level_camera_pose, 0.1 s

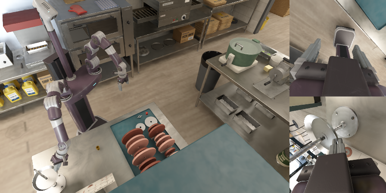R -617 1226 425, -40 81 -43, 55 59 59, 4. L -192 1110 1121, 0 100 0, -51 0 -86, 94. Base. Camera 1398, 0 75 67, 100 0 0
R346806356460581457555559559004 L452777530500600500449500414094 B500500500

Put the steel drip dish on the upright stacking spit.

R346819357460580456554560559000
